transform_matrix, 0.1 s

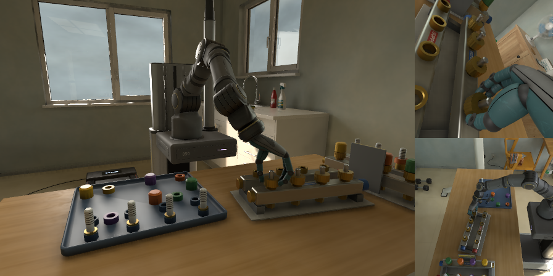R 601 36 84, 0 0 -100, 68 74 0, 29, tips 12 16 105, 20 57 105, 5 58 105. Base. Camera 1050 -328 307, -90 39 -21, 39 92 0
matrix: -0.737 0.676 -0.002 0.601 0.676 0.737 0.000 0.036 0.002 -0.001 -1.000 0.084; gripper: 0.029; thumb: 0.012 0.016 0.105; index: 0.020 0.057 0.105; middle: 0.005 0.058 0.105
base: 0.000 0.000 0.000

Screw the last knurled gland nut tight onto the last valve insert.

matrix: -0.267 0.964 -0.001 0.601 0.964 0.267 0.001 0.034 0.001 -0.001 -1.000 0.084; gripper: 0.014; thumb: 0.014 0.035 0.100; index: 0.019 0.050 0.103; middle: 0.004 0.049 0.102
